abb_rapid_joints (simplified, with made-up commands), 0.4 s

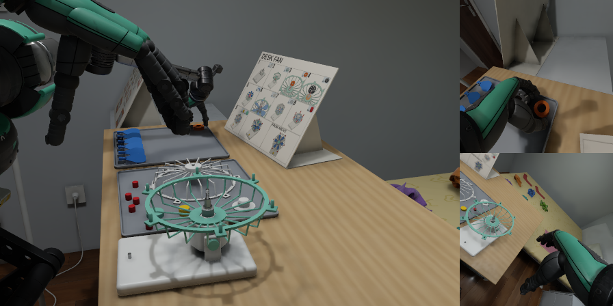R joints 106 79 -51 126 -80 89 -154, 420 -239 321, 0 0 -100, 91 42 0, 96, tips 15 -12 123, 21 106 124, 4 106 125, -13 107 122, -28 104 102. L joints 112 77 -122 56 62 -81 145, 399 787 34, 21 35 -91, 86 -50 1, 54, tips 15 -12 125, 24 -81 126, 6 -81 125, -10 -40 66, -22 -39 60. Torso joints 161. Base. Camera 540 -647 442, -2 94 -34, 100 2 -1
T_ROB_R: MoveAbsJ [105.8,79.0,-51.1,126.0,-80.3,89.0,-154.5], v10, fine, tool0;
T_ROB_R: g_MoveTo 96.0;
T_ROB_R: Set_thumb [15.0,-12.1,123.1];
T_ROB_R: Set_index [21.1,105.7,124.2];
T_ROB_R: Set_middle [4.0,106.4,125.3];
T_ROB_R: Set_ring [-12.5,106.7,121.6];
T_ROB_R: Set_little [-28.1,104.4,102.2];
T_ROB_L: MoveAbsJ [111.5,77.1,-122.2,56.1,62.5,-80.8,145.1], v10, fine, tool0;
T_ROB_L: g_MoveTo 54.1;
T_ROB_L: Set_thumb [14.7,-12.1,124.5];
T_ROB_L: Set_index [23.7,-81.2,125.5];
T_ROB_L: Set_middle [6.1,-81.1,125.4];
T_ROB_L: Set_ring [-9.9,-40.2,66.2];
T_ROB_L: Set_little [-21.7,-39.2,59.9];
Set_torso [161.1];
Set_base [0.0,0.0,0.0];

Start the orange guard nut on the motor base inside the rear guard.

T_ROB_R: Set_thumb [14.9,-12.0,123.1];
T_ROB_R: Set_index [21.1,105.6,124.3];
T_ROB_R: Set_ring [-12.6,106.7,121.6];
T_ROB_L: MoveAbsJ [108.3,74.7,-122.3,52.3,64.9,-78.1,144.8], v40, fine, tool0;
T_ROB_L: Set_thumb [14.5,-12.6,124.6];
T_ROB_L: Set_index [23.4,-80.9,125.7];
T_ROB_L: Set_middle [6.0,-81.3,125.4];
T_ROB_L: Set_ring [-9.9,-40.2,66.3];
T_ROB_L: Set_little [-21.5,-39.2,60.0];
Set_base [0.1,0.0,0.0];
